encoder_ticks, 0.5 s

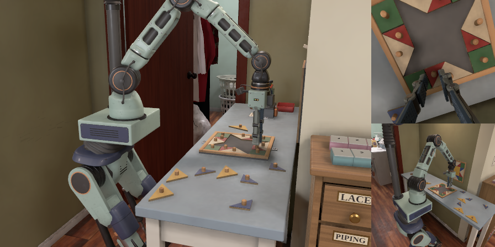R joints -17 32 -10 102 8 47 10, 518 79 53, 0 0 -100, 12 99 0, 28. Torso joints 337. Base. Camera 668 -1214 461, -30 92 -27, 95 31 0
1853,2414,1932,3207,2134,2581,2161,28,337,0,0,2048

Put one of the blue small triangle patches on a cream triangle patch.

1927,2402,1885,3209,2161,2596,2191,28,337,0,0,2048
